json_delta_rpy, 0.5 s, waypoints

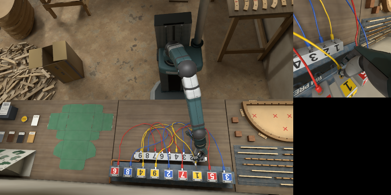R 746 115 151, 70 -44 -56, 2 80 -60, 2, tips 10 35 125, 16 58 126, 7 45 63. Base. Camera 811 -19 1388, -37 -14 -92, -2 99 -14

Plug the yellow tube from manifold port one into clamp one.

{"arm": {"position": {"x": 0.2, "y": -6.8, "z": 4.7}, "rotation": {"roll": 0.0, "pitch": 0.0, "yaw": -0.5}, "grip": 0.00, "thumb": {"thumb_x": 3.4, "thumb_y": 13.7, "thumb_z": -3.7}, "index": {"index_x": 1.9, "index_y": -13.7, "index_z": -3.7}, "middle": {"middle_x": 0.0, "middle_y": 0.0, "middle_z": -0.1}}, "base": {"forward": 0.1, "left": 0.0, "turn_left": 0.0}}
